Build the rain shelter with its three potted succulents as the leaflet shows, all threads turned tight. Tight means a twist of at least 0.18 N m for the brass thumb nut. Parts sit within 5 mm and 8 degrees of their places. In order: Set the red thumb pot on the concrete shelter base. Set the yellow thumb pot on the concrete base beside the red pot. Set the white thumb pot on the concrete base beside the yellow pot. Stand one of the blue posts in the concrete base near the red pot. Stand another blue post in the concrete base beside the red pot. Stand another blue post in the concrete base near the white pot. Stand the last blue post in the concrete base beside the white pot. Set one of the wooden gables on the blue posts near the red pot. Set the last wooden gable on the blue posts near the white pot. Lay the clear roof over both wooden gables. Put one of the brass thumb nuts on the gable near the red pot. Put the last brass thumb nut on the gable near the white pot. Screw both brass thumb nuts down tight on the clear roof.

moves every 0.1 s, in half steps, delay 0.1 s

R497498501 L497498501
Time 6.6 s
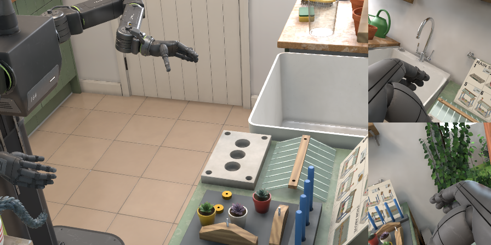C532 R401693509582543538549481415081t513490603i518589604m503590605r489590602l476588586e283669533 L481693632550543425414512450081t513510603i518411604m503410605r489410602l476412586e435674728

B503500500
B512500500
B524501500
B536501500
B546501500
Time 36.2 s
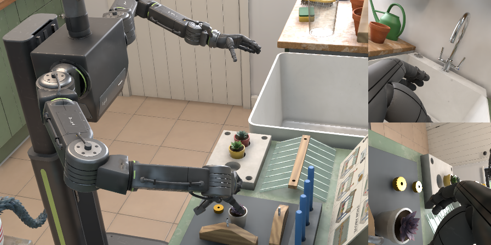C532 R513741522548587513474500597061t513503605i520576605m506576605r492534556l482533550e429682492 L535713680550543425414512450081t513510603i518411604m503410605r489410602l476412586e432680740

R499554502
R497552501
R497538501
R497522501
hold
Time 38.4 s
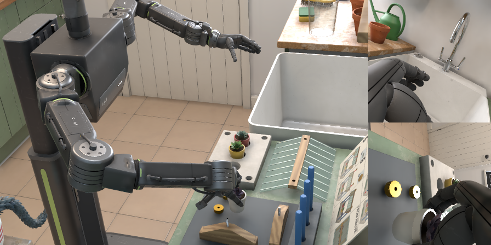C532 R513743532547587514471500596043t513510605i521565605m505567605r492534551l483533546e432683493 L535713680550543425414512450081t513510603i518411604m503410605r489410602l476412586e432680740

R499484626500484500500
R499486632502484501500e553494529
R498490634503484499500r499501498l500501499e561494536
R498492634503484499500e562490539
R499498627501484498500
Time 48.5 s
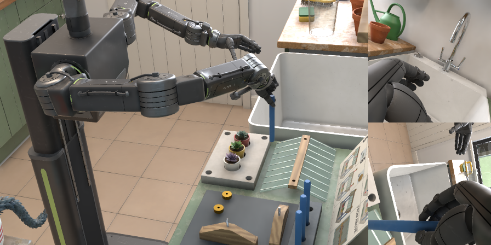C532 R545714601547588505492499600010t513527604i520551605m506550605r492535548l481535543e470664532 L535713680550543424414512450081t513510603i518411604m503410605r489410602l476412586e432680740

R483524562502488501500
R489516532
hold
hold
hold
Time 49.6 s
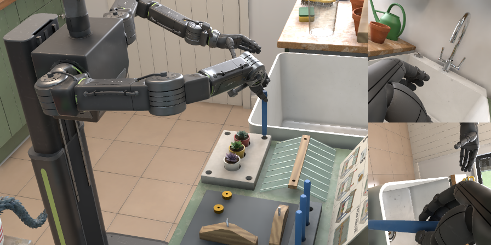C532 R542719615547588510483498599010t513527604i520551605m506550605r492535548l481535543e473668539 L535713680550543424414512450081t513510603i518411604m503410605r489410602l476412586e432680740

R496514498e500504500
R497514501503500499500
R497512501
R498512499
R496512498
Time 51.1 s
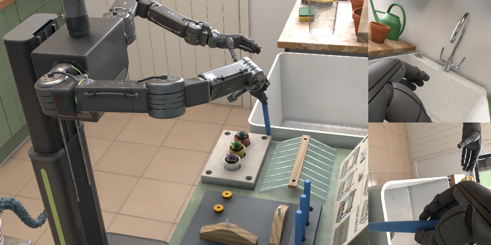C532 R542722615549587511483497598010t514528604i520551605m506549605r492535548l481535543e473669538 L535713680550543424414512450081t513510603i518411604m503410605r489410602l476412586e432680740

R496472498
R496476498
hold
hold
hold
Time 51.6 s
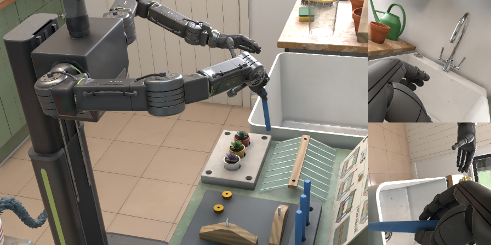C532 R542718615549587511483497598010t514528604i520551605m506549605r492535548l481535543e473667538 L535713680550543424414512450081t513510603i518411604m503410605r489410602l476412586e432680740

hold
R498502499497500501500t500508498m499498500
R498506499495500507500
R500512500493500512500
R503514499491500516500
R501514498490500513500
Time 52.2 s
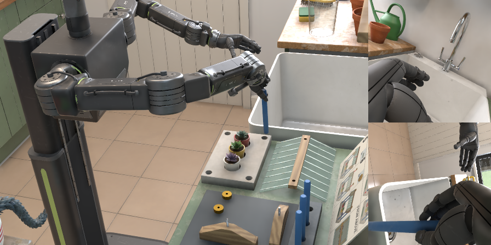C532 R542719615545589509483499599010t513528604i520551605m505549606r492535548l481535543e473667540 L535713680550543424414512450081t513510603i518411604m503410605r489410602l476412586e432680740

R500510500494500510500
R496506498495500507500
hold
R496498498
hold
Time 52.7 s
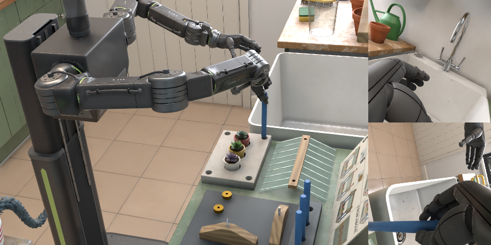C532 R542721615539592505483502598010t513528604i520551605m505549606r492535548l481535543e475668544 L535713680550543424414512450081t513510603i518411604m503410605r489410602l476412586e432680740

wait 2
R498500499501500498500
R498506499503500497500
R498510499504500495500
R498512499504500495500
R497514501
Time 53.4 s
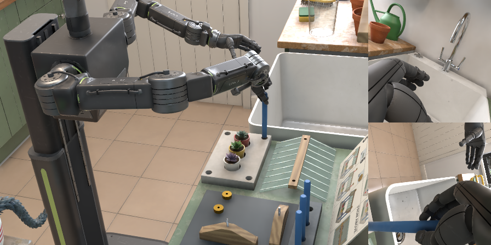C532 R542722615540591506483501599010t513528604i520551605m505549606r492535548l481535543e475669543 L535713680550543424414512450081t513510603i518411604m503410605r489410602l476412586e432680740

R496514500
R496514500e502504505
R496512498
R498512499
R496512498
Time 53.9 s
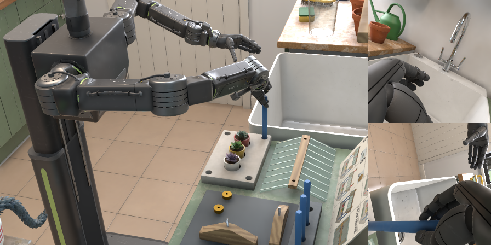C532 R542725615542591507483500599010t513528604i520551605m505549606r492535548l481535543e475671543 L535713680550543424414512450081t513510603i518411604m503410605r489410602l476412586e432680740

R496514498
R496514498
R496514498
R496514498
R498512499t500507498
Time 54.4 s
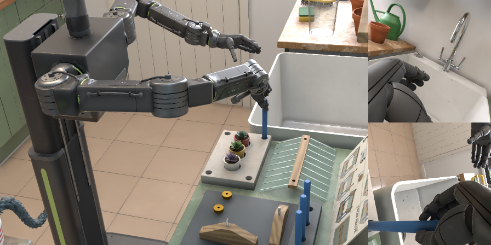C532 R542728615542591507483500599010t513528604i520551605m505549606r492535548l481535543e475672543 L535713680550543424414512450081t513510603i518411604m503410605r489410602l476412586e432680740

R498510499
R498496499
R499496497
hold
hold
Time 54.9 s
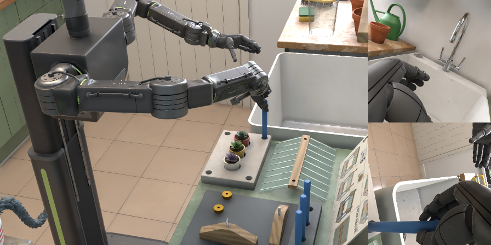C532 R542728616542591507483500599010t511528604i519551605m505549606r492535548l481535543e475673543 L535713680550543424414512450081t513510603i518411604m503410605r489410602l476412586e432680740

hold
hold
R496490498
R498480499
R498470499
R496464498
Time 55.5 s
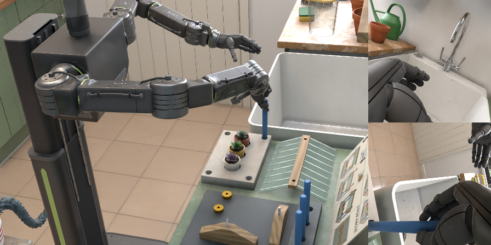C532 R542727615542591507483500599010t512528604i519551605m505549606r492535548l481535543e475672543 L535713680550543424414512450081t513510603i518411604m503410605r489410602l476412586e432680740

R496466498
R496472498
R498482499
Rt502508498m501497498
hold
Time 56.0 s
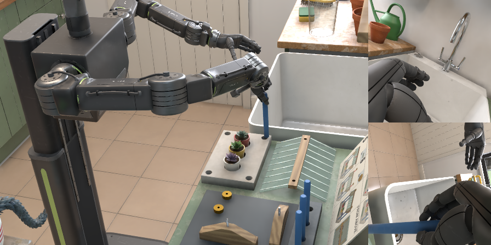C532 R542722615542591507483500599010t512528604i519551605m505549606r492535548l481535543e474670542 L535713680550543424414512450081t513510603i518411604m503410605r489410602l476412586e432680740

hold
hold
R496502498501500503500
R496506500502500505500
R496510500504500506500
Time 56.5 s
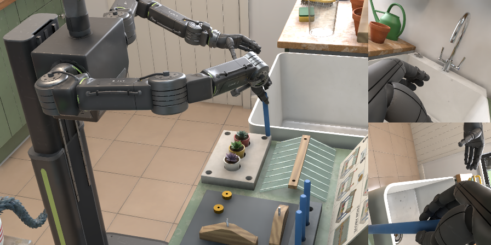C532 R542721615541591507483500599010t512527604i519551605m506549605r492535548l481535543e474669543 L535713680550543424414512450081t513510603i518411604m503410605r489410602l476412586e432680740

R497512501
R498512499503500503500
R496514498
R496498498500500500500
hold
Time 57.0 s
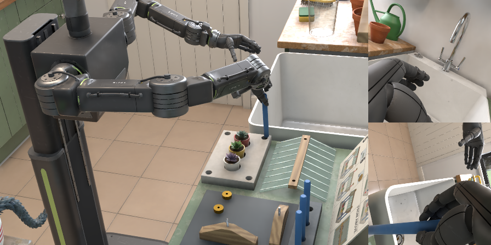C532 R542723616539592509483497598009t511527604i519550605m506549605r492535548l481535543e475672543 L535713680550543424414512450081t513510603i518411604m503410605r489410602l476412586e432680740

Rt504508498i500496499m499498500
hold
hold
hold
R496494498
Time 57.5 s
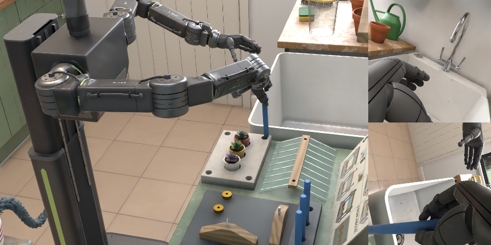C532 R542723616539592509483498599010t513527605i520551605m505549605r492535548l481535543e475672543 L535713680550543424414512450081t513510603i518411604m503410605r489410602l476412586e432680740

R498488499
R498484499
R498484499
Rt500508498i499494498
hold
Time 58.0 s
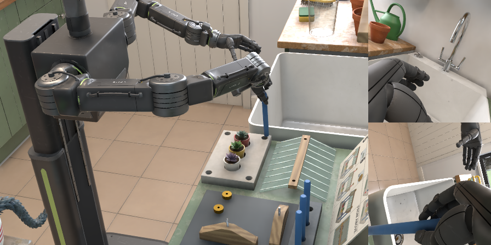C532 R542721616539592509483498598009t514528605i520551605m505548605r492535548l481535543e475671543 L535713680550543424414512450081t513510603i518411604m503410605r489410602l476412586e432680740

hold
hold
R495496496501500503500
hold
R495494491502500505500
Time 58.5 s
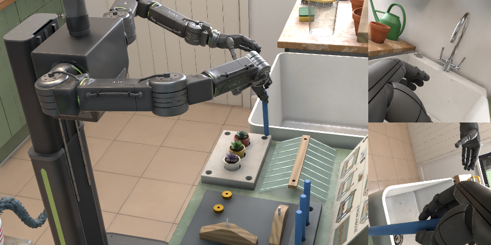C532 R542721616539592509483498598009t512528605i521551605m505549605r492535548l481535543e475671543 L535713680550543424414512450081t513510603i518411604m503410605r489410602l476412586e432680740

R495492491504500506500
R495492491504500506500
R496494494502500505500
hold
hold
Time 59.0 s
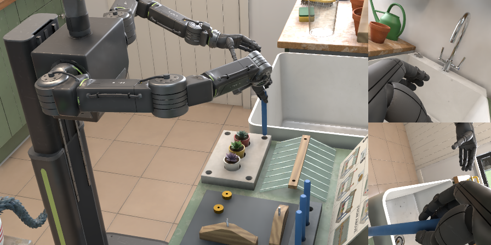C532 R542720615535593511483495598009t512528605i521551605m505549605r492535548l481535543e474671542 L535713680550543424414512450081t513510603i518411604m503410605r489410602l476412586e432680740

R496498498
hold
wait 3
R496502498
R494506498501500498500
R494508498
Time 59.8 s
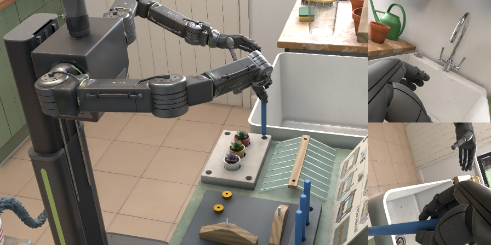C532 R542720614534593510483495598009t512528605i521551605m505549605r492535548l481535543e474671543 L535713680550543424414512450081t513510603i518411604m503410605r489410602l476412586e432680740

R495510496
R495510496
R496510498
R499510502
R501510503
